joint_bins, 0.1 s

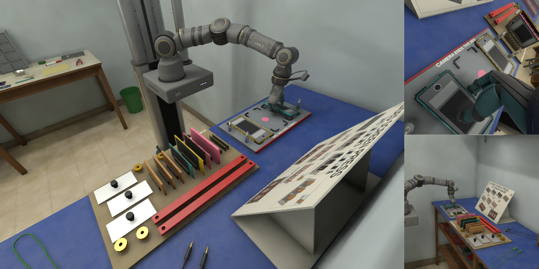R joints 127 -78 116 54 52 78 97, 553 229 812, -1 42 -91, 0 -91 -42, 29, tips 10 5 104, 20 47 106, 6 46 106. Torso joints 523. Base. Camera 945 -419 1288, -64 41 -64, 60 80 -9

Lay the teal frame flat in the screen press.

127 129 132 128 117 126 134 92 128 128 128 128 128 128 128 128 128 128 128 128 128
